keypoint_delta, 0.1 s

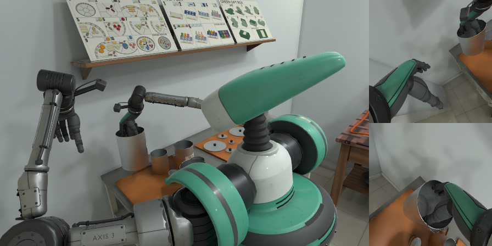R -271 408 875, 11 99 -8, -80 14 58, 88, tips 10 9 127, 21 113 121, 3 111 127, -13 105 119, -19 34 62. L -351 269 577, 0 100 0, 64 0 -77, 96, tips 15 12 123, 21 -106 124, 4 -106 125, -13 -107 122, -28 -104 102. Base. Camera 664, -3 37 93, 100 7 0

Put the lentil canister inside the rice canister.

R524459522500500489496500510t505462488i502507497m498514494r497512495l500500500 L500500500
